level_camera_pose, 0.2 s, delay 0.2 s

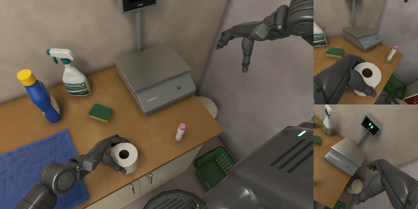R 253 401 457, 0 100 0, -50 0 87, 96, tips 15 -12 123, 21 106 124, 4 106 125, -13 107 122, -28 104 102. L -83 658 225, 70 71 0, 0 0 -100, 87, tips 15 6 125, 21 -97 126, 4 -96 125, -12 -94 122, -28 -94 107. Camera 738, 4 83 56, 100 -5 0
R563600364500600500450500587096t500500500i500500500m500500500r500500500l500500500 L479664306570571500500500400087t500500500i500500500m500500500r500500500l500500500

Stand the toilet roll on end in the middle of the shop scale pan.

L480658308570571502503500400069t500488502i500506501m500505500r500503500
